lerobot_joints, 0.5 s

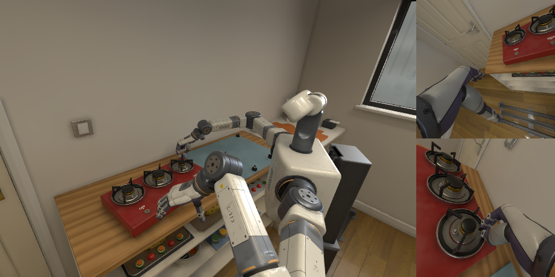R joints 89 66 -94 102 76 -42 24, 610 -289 126, 10 11 -99, 94 32 13, 0, tips 16 40 123, 24 54 125, 6 54 125, -10 43 56, -22 42 51. L joints 102 82 -67 136 87 -92 53, 400 300 291, 0 0 -100, -100 0 0, 96, tips 15 12 123, 21 -106 124, 4 -106 125, -13 -107 122, -28 -104 102. Torso joints 693. Base. Camera 255 729 754, 18 -89 -42, -97 -22 6
{"right_j1.pos": 89.3, "right_j2.pos": 66.1, "right_j3.pos": -94.1, "right_j4.pos": 101.7, "right_j5.pos": 76.0, "right_j6.pos": -42.1, "right_j7.pos": 23.8, "right_grip.pos": 0, "right_thumb_x.pos": 15.7, "right_thumb_y.pos": 40.1, "right_thumb_z.pos": 123.3, "right_index_x.pos": 24.0, "right_index_y.pos": 53.9, "right_index_z.pos": 125.4, "right_middle_x.pos": 6.3, "right_middle_y.pos": 53.6, "right_middle_z.pos": 124.8, "right_ring_x.pos": -9.7, "right_ring_y.pos": 42.9, "right_ring_z.pos": 55.7, "right_little_x.pos": -21.9, "right_little_y.pos": 41.8, "right_little_z.pos": 51.1, "left_j1.pos": 102.2, "left_j2.pos": 81.9, "left_j3.pos": -66.7, "left_j4.pos": 135.6, "left_j5.pos": 86.7, "left_j6.pos": -91.5, "left_j7.pos": 53.1, "left_grip.pos": 100, "left_thumb_x.pos": 15.1, "left_thumb_y.pos": 12.0, "left_thumb_z.pos": 123.1, "left_index_x.pos": 21.1, "left_index_y.pos": -105.7, "left_index_z.pos": 124.2, "left_middle_x.pos": 4.0, "left_middle_y.pos": -106.2, "left_middle_z.pos": 125.3, "left_ring_x.pos": -12.5, "left_ring_y.pos": -106.9, "left_ring_z.pos": 121.5, "left_little_x.pos": -28.1, "left_little_y.pos": -104.4, "left_little_z.pos": 102.2, "t1.pos": 693.0, "forward.pos": 0.0, "left.pos": 0.0, "turn_left.pos": 0.0}

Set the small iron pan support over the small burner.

{"right_j1.pos": 88.9, "right_j2.pos": 66.1, "right_j3.pos": -94.0, "right_j4.pos": 101.3, "right_j5.pos": 76.9, "right_j6.pos": -41.5, "right_j7.pos": 23.3, "right_grip.pos": 0, "right_thumb_x.pos": 18.7, "right_thumb_y.pos": 69.1, "right_thumb_z.pos": 106.8, "right_index_x.pos": 20.0, "right_index_y.pos": 36.9, "right_index_z.pos": 116.4, "right_middle_x.pos": 4.8, "right_middle_y.pos": 38.6, "right_middle_z.pos": 115.8, "right_ring_x.pos": -9.8, "right_ring_y.pos": 43.1, "right_ring_z.pos": 55.6, "right_little_x.pos": -21.3, "right_little_y.pos": 41.0, "right_little_z.pos": 51.8, "left_j1.pos": 102.2, "left_j2.pos": 81.9, "left_j3.pos": -66.7, "left_j4.pos": 135.6, "left_j5.pos": 86.7, "left_j6.pos": -91.5, "left_j7.pos": 53.1, "left_grip.pos": 100, "left_thumb_x.pos": 15.1, "left_thumb_y.pos": 12.0, "left_thumb_z.pos": 123.1, "left_index_x.pos": 21.1, "left_index_y.pos": -105.7, "left_index_z.pos": 124.2, "left_middle_x.pos": 4.0, "left_middle_y.pos": -106.2, "left_middle_z.pos": 125.3, "left_ring_x.pos": -12.5, "left_ring_y.pos": -106.9, "left_ring_z.pos": 121.5, "left_little_x.pos": -28.1, "left_little_y.pos": -104.4, "left_little_z.pos": 102.2, "t1.pos": 693.0, "forward.pos": 0.1, "left.pos": 0.1, "turn_left.pos": 0.0}
